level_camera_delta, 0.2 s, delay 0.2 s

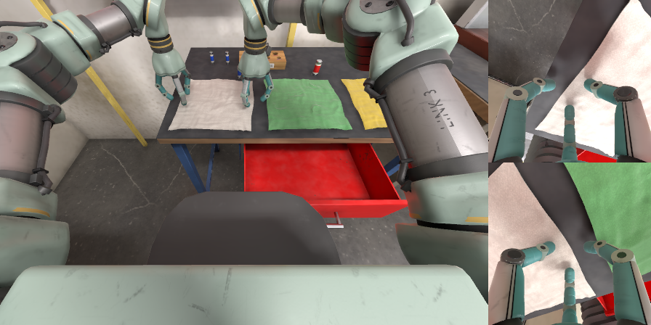R 29 362 516, 0 100 0, 50 0 -87, 52, tips 0 -34 146, 29 17 147, -30 17 147. L -225 362 525, 0 100 0, 50 0 87, 51, tips 0 34 147, 29 -17 147, -29 -17 147. Base. Head 0 55. Camera 1188, 0 83 56, 100 0 0

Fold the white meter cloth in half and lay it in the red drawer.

R500508500500500500499t500500500i500500500m500500500 L501508500500500500501t500500499i500500500m500500500 B500500500
